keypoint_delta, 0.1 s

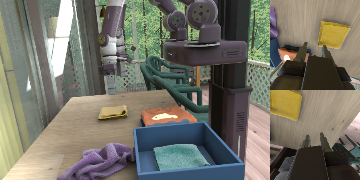R -94 206 1131, 1 100 0, -55 1 83, 35. L -117 234 884, 2 99 -14, -2 14 99, 52. Base. Camera 373, -2 26 97, 100 8 0

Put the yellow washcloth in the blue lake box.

R504496534503499501497499496 L494508538500502496501499497 B500500500
